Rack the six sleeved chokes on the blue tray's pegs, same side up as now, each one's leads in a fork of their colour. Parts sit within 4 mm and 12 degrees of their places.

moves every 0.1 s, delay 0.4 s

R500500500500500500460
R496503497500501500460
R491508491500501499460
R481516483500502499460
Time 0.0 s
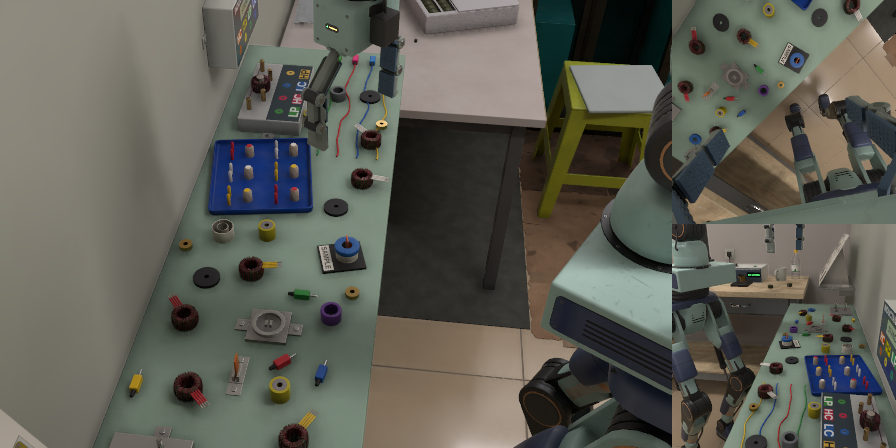C543 R508655468499600500560500580138e583547441

R472524475500504500460
R466531470500504500460
R464536468500504501465
R462539466500505501500
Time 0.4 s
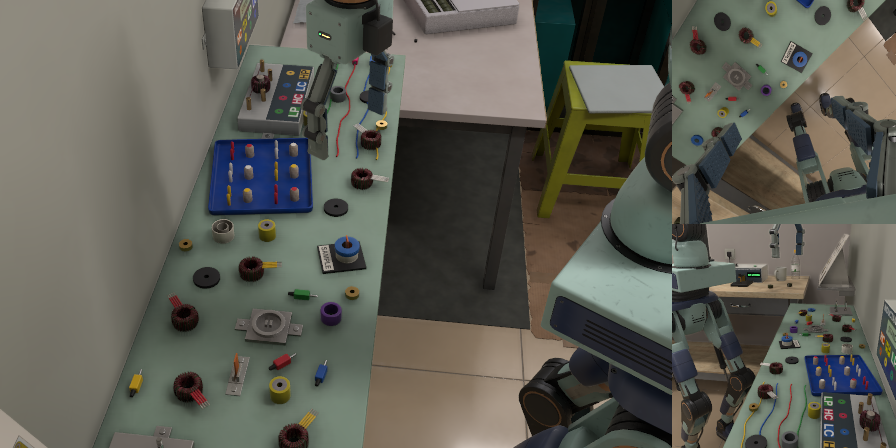C543 R505657465500600500561500579107e581548441

R463538466500505501500
R463538467500505501500
R462539467500505501500
R462539467500505501500
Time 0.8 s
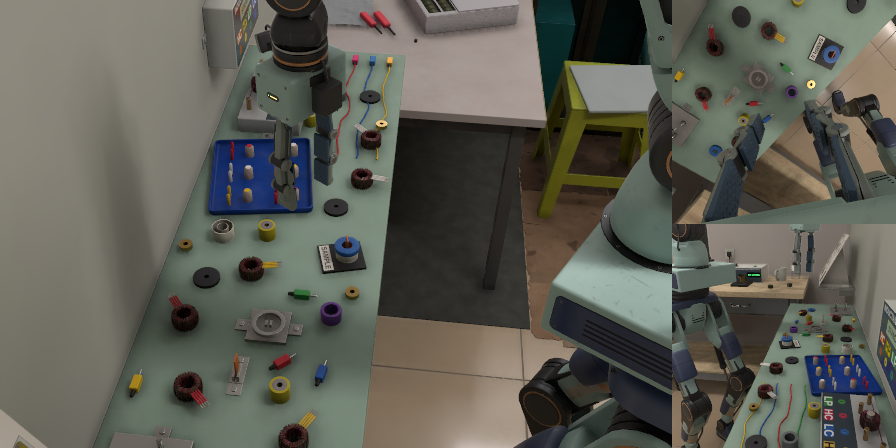C543 R490671452501600500566499575051e566553442

R462539466500505501500
R463539467499505501500
R463539467499505501500
R467536472500504502500
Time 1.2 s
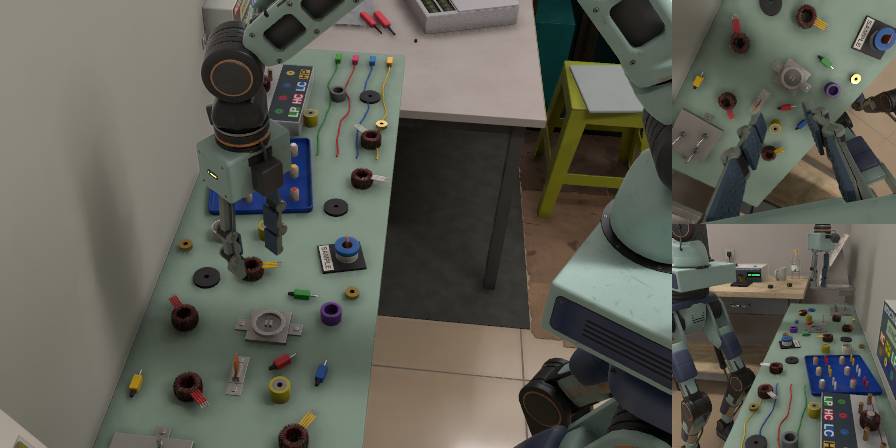C543 R474688437501600501572499569050e546565438

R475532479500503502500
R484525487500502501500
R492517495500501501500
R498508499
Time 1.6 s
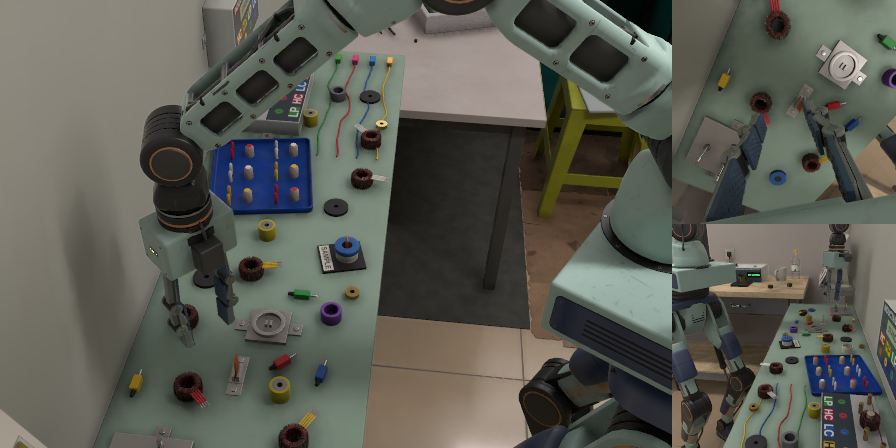C543 R458705422501600500577499564050e530582431

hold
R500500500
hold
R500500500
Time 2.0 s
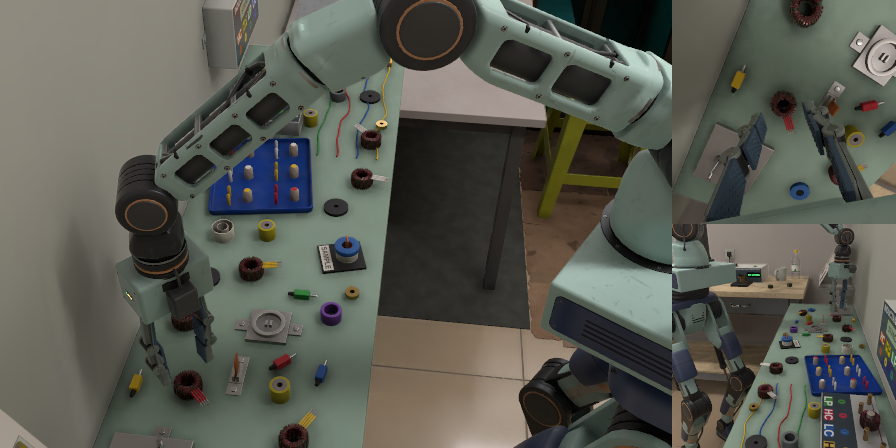C543 R452715417501600501579499562050e523594426

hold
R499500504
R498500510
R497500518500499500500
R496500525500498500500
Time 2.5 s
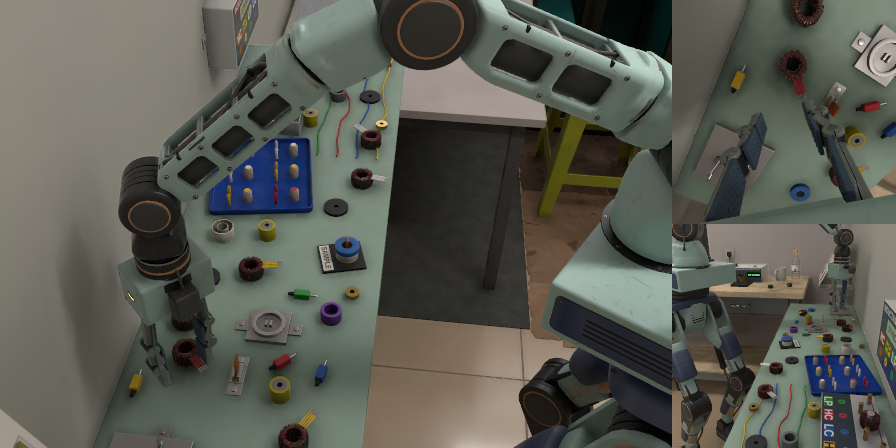C543 R452715417500600500578500562050e523594426

R495501526500498500500
R495501523500498500500
R497501516
R499501507
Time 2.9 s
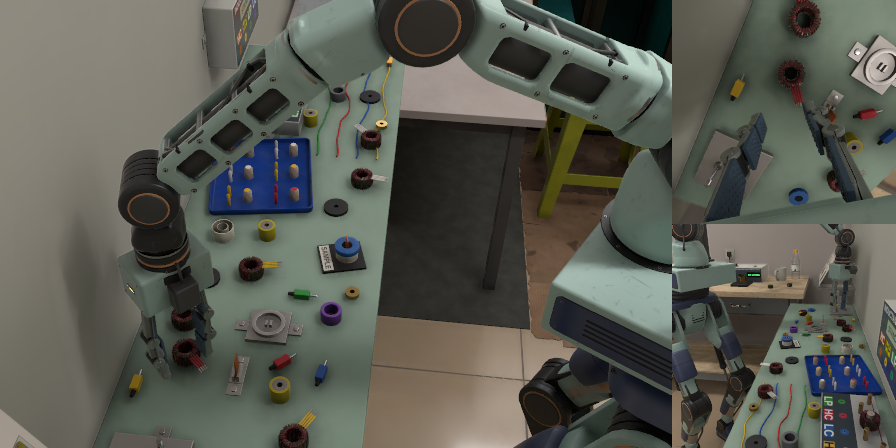C543 R452715421500600500578500562050e523594429

hold
hold
hold
R500501500
